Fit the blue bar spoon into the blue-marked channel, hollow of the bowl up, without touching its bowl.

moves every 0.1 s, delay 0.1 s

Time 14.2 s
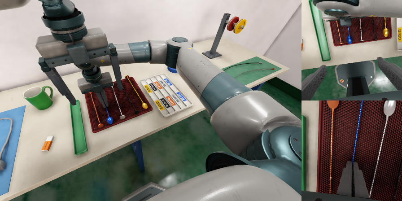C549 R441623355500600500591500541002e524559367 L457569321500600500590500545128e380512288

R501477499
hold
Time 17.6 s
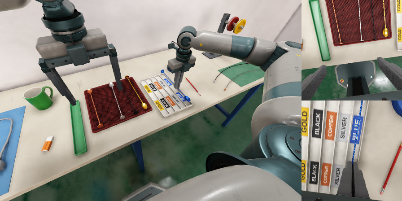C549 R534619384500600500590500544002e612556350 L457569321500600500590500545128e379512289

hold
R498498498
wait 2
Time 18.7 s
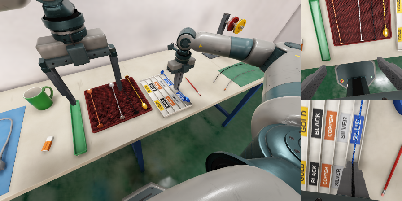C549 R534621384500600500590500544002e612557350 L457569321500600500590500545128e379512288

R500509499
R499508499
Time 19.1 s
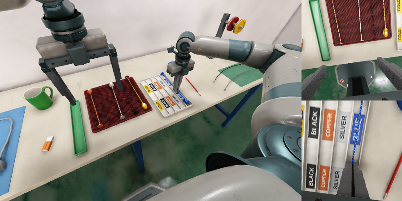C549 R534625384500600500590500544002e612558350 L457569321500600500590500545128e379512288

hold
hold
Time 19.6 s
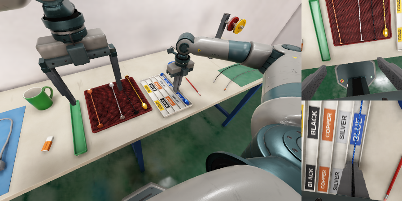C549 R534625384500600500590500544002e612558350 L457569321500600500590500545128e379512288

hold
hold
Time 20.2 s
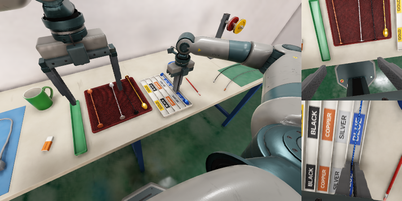C549 R534625384500600500590500544007e612558350 L457569321500600500590500545128e379512288

R500476498
R500463497
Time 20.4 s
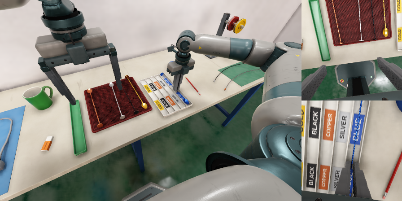C549 R534622384500600500590500544007e612556350 L457569321500600500590500545128e379512288

R502450495500500500540
R504439490500500500540
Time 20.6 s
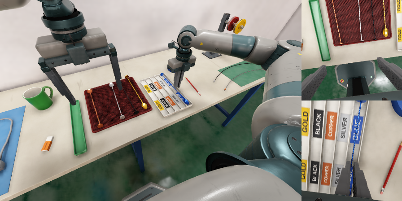C549 R534617384500600500590500544007e612555350 L457569321500600500590500544128e379512288

R506437486500500500540
R507441483500500499540
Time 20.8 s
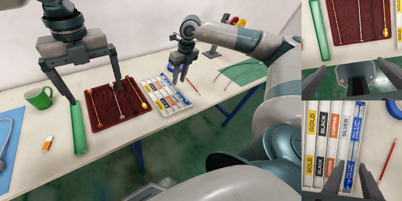C549 R535609383499600500590500544037e612552350 L457569321500600500590500545128e379512288

R508453483500500499540
R507466486500500499540
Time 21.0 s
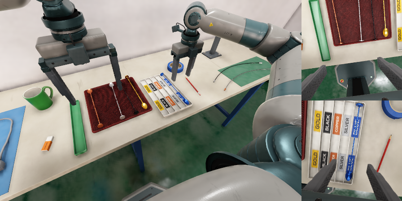C549 R536597380500600501590500544087e613549349 L457569321500600500590500544128e379512289

R505479489500500500540
R502489493499500500512
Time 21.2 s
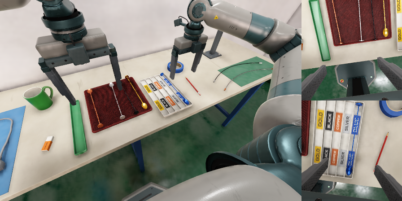C549 R537593378500600501590500544116e614547349 L457569321500600500590500545128e379512289

hold
hold
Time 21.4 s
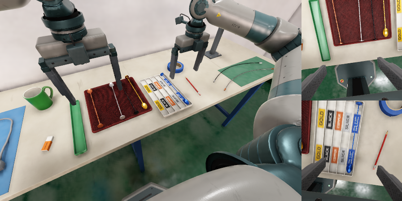C549 R538590377500600500590500544128e614546348 L457569321500600500590500545128e379512289

hold
hold
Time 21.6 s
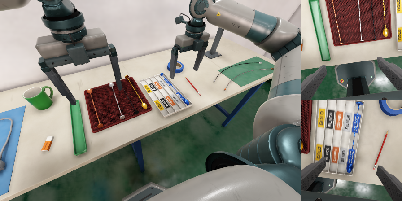C549 R538590377500600500590500544128e614546348 L457569321500600500590500544128e379512288

hold
hold
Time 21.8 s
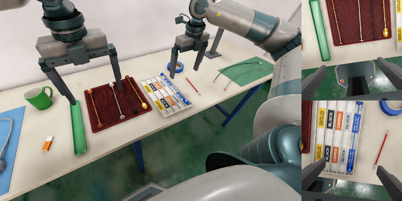C549 R538590377500600500590500544128e614546348 L457569321500600500590500544128e379512288

hold
hold
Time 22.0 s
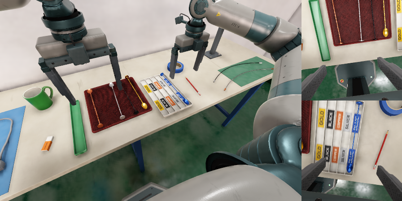C549 R538590377500600500590500544128e614546348 L457569321500600500590500544128e379512289

hold
hold
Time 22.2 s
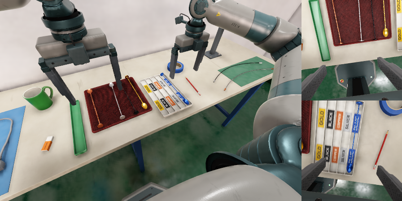C549 R538590377500600500590500544128e614546348 L457569321500600500590500544128e379512288

hold
hold
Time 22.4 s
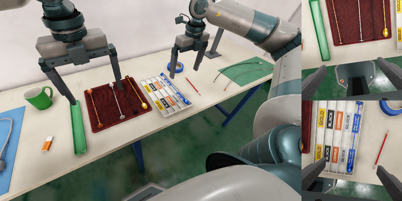C549 R538590377500600500590500544128e614546348 L457569321500600500590500544128e379512288

done
